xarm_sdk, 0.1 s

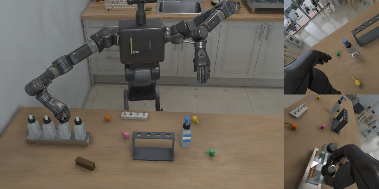R 515 -457 1030, -1 1 -100, 32 95 0, 29, tips 15 23 124, 24 67 125, 6 67 126, -10 43 56, -22 42 51. L 407 275 1187, 0 0 -100, -100 0 0, 96, tips 15 12 123, 21 -106 124, 4 -106 125, -13 -107 122, -28 -104 102. Base. Camera 1732 -91 2014, -82 4 -57, 6 100 -2
right.set_servo_cartesian([514.8, -456.7, 1030.4, 179.9, -0.7, 161.2])
right.set_gripper_position(257)
right.move_thumb(15.4, 23.1, 124.2)
right.move_index(24.5, 66.9, 125.3)
right.move_middle(6.5, 67.4, 125.7)
right.move_ring(-10.0, 43.4, 55.6)
right.move_little(-22.1, 42.0, 50.8)
left.set_servo_cartesian([407.3, 275.2, 1186.8, 180.0, 0.0, -89.9])
left.set_gripper_position(850)
left.move_thumb(15.0, 12.0, 123.1)
left.move_index(21.1, -105.6, 124.2)
left.move_middle(4.0, -106.2, 125.3)
left.move_ring(-12.6, -106.9, 121.5)
left.move_little(-28.2, -104.4, 102.2)
base.move(0.0, 0.0, 0.0)

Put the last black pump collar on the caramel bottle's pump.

right.set_servo_cartesian([515.0, -456.5, 1029.5, 180.1, -0.8, 155.4])
right.set_gripper_position(129)
right.move_thumb(16.9, 39.8, 120.4)
right.move_index(23.0, 58.3, 123.1)
right.move_middle(6.3, 59.3, 123.0)
right.move_ring(-10.1, 43.6, 55.3)
right.move_little(-21.7, 42.0, 51.0)
left.set_servo_cartesian([407.3, 275.2, 1186.8, 179.9, -0.1, -89.9])
